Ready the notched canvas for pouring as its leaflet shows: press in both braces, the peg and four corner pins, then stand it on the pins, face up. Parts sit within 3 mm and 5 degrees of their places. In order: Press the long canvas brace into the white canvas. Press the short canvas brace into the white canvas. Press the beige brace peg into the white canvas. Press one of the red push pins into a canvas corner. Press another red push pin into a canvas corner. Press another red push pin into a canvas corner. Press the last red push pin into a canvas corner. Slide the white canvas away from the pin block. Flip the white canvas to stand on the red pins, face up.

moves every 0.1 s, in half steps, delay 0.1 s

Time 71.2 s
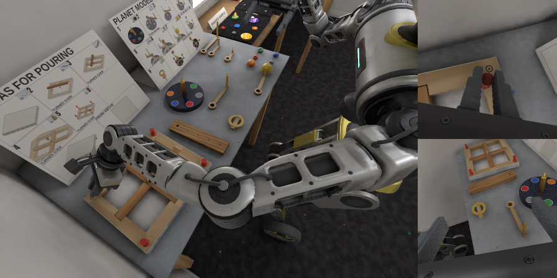C558 R540588412444546431423501564110e617618450 L411637295441574467451500587014e503584273

L472504494
L474504493
L482504495
L492506498
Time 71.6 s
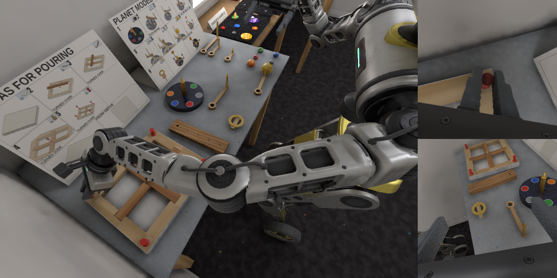C558 R540588412444546431423501564110e617618450 L406638293441574467451500587014e502585279

L497510501
L499514497
L501516498
L501518498
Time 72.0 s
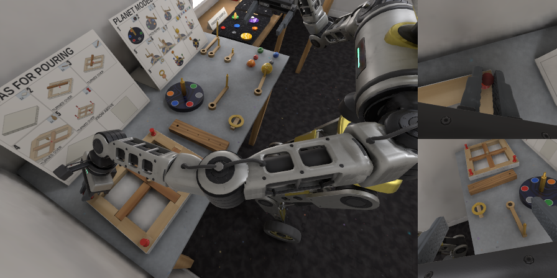C558 R540588412444546431423501564110e617618450 L405640293441574468451500587014e502586282

L501522498
L501526498
L503530499
L503534499
